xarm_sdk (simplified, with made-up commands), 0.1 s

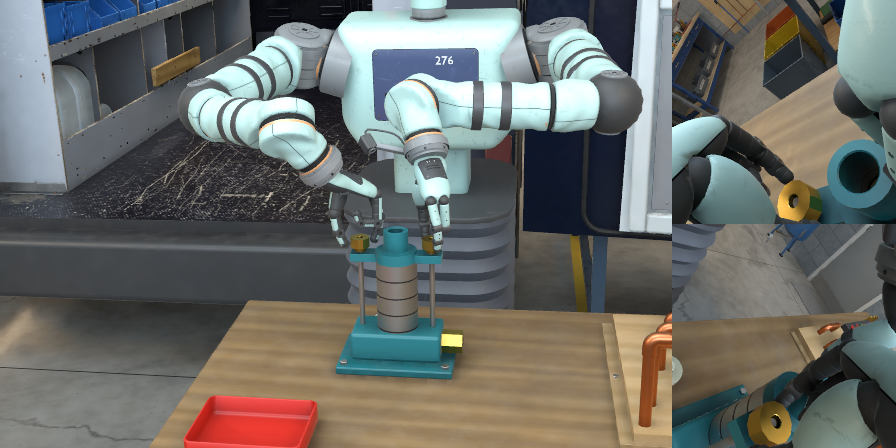R 505 -54 192, -1 1 -100, -44 90 1, 20, tips 13 16 104, 13 62 105, 6 36 60. L 505 51 193, 0 0 -100, -90 -43 0, 21, tips 13 -16 105, 13 -62 105, 6 -37 61. Base. Camera 1831 192 673, -93 -19 -32, -19 98 -4
right.set_servo_cartesian([505.1, -54.2, 192.1, 179.3, -0.1, -154.2])
right.set_gripper_position(210)
right.move_thumb(12.5, 16.4, 104.1)
right.move_index(12.8, 61.8, 104.9)
right.move_middle(5.5, 36.0, 60.1)
left.set_servo_cartesian([505.4, 50.9, 192.9, 179.8, 0.0, -64.2])
left.set_gripper_position(219)
left.move_thumb(13.1, -16.1, 104.7)
left.move_index(13.0, -62.4, 105.5)
left.move_middle(5.5, -36.5, 61.1)
base.move(0.0, 0.0, 0.0)

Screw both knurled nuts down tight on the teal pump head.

right.set_servo_cartesian([504.9, -53.9, 192.1, 180.0, 0.0, -151.7])
right.set_gripper_position(221)
right.move_thumb(12.7, 16.7, 104.1)
right.move_index(12.7, 62.1, 104.9)
right.move_middle(5.5, 36.8, 61.5)
left.set_servo_cartesian([504.6, 50.5, 193.9, 180.0, 0.2, -62.0])
left.set_gripper_position(225)
left.move_thumb(13.2, -15.5, 104.5)
left.move_index(13.1, -62.4, 105.4)
left.move_middle(5.5, -36.6, 61.6)
base.move(0.1, 0.0, 0.0)
